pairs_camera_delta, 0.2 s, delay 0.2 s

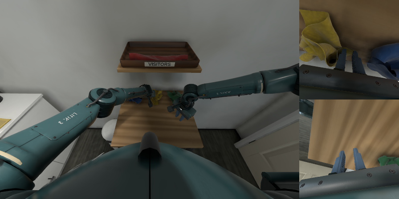R 174 103 584, 0 63 78, -57 -64 51, 23. L -19 -26 806, -1 12 99, -100 3 -2, 17. Base. Head 0 48. Camera 598, 0 -67 -74

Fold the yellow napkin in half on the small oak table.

R: position x=+0 y=+0 z=+1 | L: position x=-1 y=+3 z=+3 rotation rx=-0.3 ry=-0.2 rz=+0.1 grip=-8 | base forward=+0 left=+0 turn_left=+0.0 | head pan=+0.1 tilt=-0.1
